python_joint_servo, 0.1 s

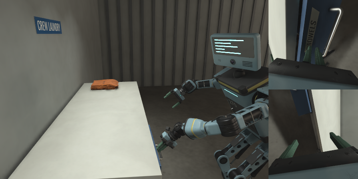R joints 85 58 -56 132 33 -81 -26, 547 -249 920, 77 3 -64, 64 1 77, 110. L joints 109 23 -108 76 36 -49 -7, 710 144 735, 69 0 -72, -72 0 -69, 13. Torso joints 355. Base. Camera 911 1191 1489, -4 -95 -29, -100 5 -2
right.servo_j([1.482, 1.005, -0.972, 2.304, 0.574, -1.413, -0.457])
right.gripper.move(0.110)
left.servo_j([1.910, 0.403, -1.892, 1.319, 0.625, -0.848, -0.117])
left.gripper.move(0.013)
torso.move(0.355)
base.move(0.000, 0.000, 0.000)

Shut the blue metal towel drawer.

right.servo_j([1.482, 1.005, -0.972, 2.303, 0.574, -1.413, -0.457])
left.servo_j([1.909, 0.392, -1.890, 1.288, 0.636, -0.834, -0.135])
left.gripper.move(0.014)
